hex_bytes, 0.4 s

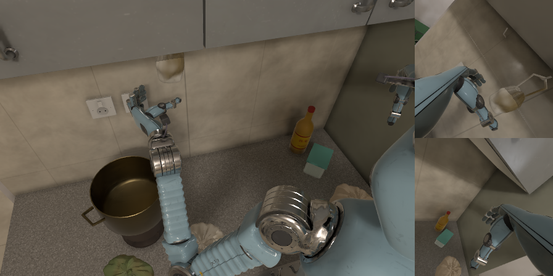R 465 453 533, 0 100 0, 48 0 88, 108, tips 16 23 126, 25 155 127, 7 155 127, -11 156 122, -28 156 103. L -141 527 647, 51 -1 86, 85 -11 -51, 108, tips 17 -25 127, 25 -156 127, 7 -156 127, -11 -156 122, -28 -155 103. Camera 1064, 0 74 67, 100 0 0

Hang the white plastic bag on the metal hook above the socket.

8008008008008008000008008008008008008008008008008008008008008008007FD8107D1800800800000800800800800800800800800800800800800800800800
